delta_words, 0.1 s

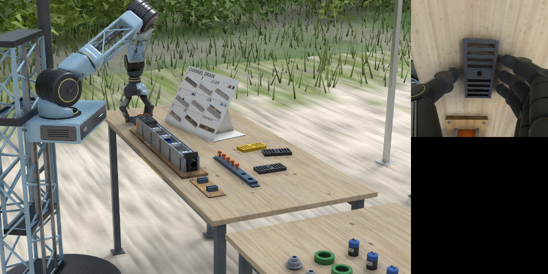R -343 897 3230, 2 100 1, 92 -3 39, 69, tips 0 -48 176, 30 44 178, 0 45 178, -30 44 178. Base. Camera 925, 0 30 96, 100 0 0

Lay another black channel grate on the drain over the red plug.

R down 4 tipaway 0 close 9t500505500i500495500m500495500r500495500 B500500500
